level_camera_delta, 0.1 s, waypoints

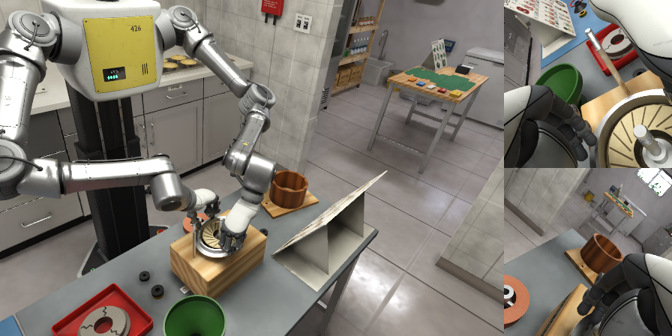R -79 694 734, 12 99 11, 59 -16 79, 36, tips 14 24 135, 26 76 136, 7 76 136, -11 44 71. L 19 695 645, 9 99 12, 53 -14 84, 28, tips 15 -29 133, 24 -79 136, 7 -69 133, -11 -44 66. Base. Camera 865, 6 56 83, 100 -10 0

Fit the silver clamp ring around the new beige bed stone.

R508500500496500501497t500501499i500500500m499496499r500500500 L497503508498500505487t499499499i501505499m500496501r500499498 B499500500
